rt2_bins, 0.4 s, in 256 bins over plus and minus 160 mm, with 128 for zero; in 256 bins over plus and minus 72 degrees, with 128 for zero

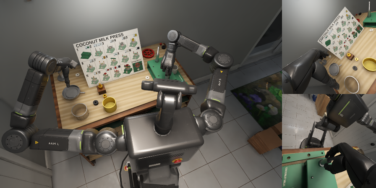R 445 -181 148, 0 0 -100, -89 46 0, 17, tips 14 30 125, 24 62 126, 7 62 125, -10 41 66, -22 39 60. L 372 369 320, 0 0 -100, -98 18 0, 96, tips 15 12 123, 21 -106 124, 4 -106 125, -13 -107 122, -28 -104 102. Base. Camera -229 139 977, 54 -12 -83, -19 -98 1

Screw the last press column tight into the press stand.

0 128 127 128 128 129 63 255 130 144 122 126 121 125 127 122 125 128 128 126 129 128 126 128 128 128 128 128 128 0 128 128 128 128 128 128 128 128 128 128 128 128 128 128 128 128 128 128
